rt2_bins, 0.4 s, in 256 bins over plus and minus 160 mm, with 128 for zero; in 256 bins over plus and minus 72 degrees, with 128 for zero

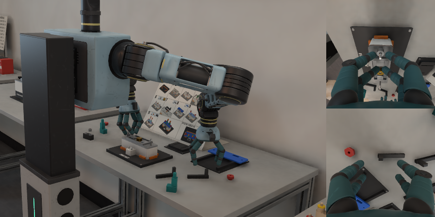R 394 -232 882, 0 0 -100, -80 60 0, 70, tips 19 -43 131, 19 43 131, -19 43 131, -19 -43 131. L 333 138 908, -3 -20 -98, 100 1 -3, 18, tips 19 17 131, 19 -17 131, -19 -9 129, -19 10 129. Base. Camera -663 -1141 1422, 66 71 -25, 74 -67 4

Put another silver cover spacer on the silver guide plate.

0 128 128 128 128 128 128 94 128 128 128 128 128 128 128 128 128 128 128 128 131 174 155 128 128 133 171 128 131 128 128 125 128 128 122 129 128 135 129 128 128 128
